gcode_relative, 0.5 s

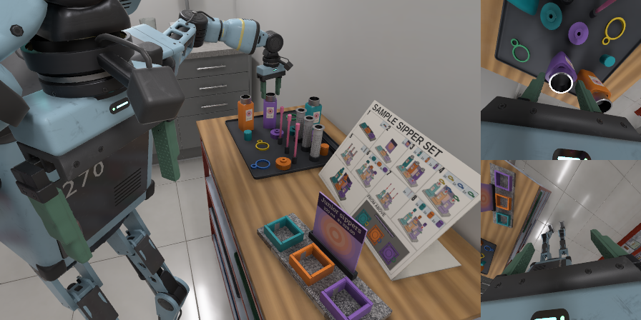R 395 -174 458, 0 0 -100, 0 -100 0, 110. L 130 793 155, 1 0 -100, -50 -87 0, 60. Base. Camera 598 -313 658, -40 71 -57, 88 47 -2

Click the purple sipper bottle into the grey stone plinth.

T2 G91 G1 X0.4 Y0.5 Z-11.8
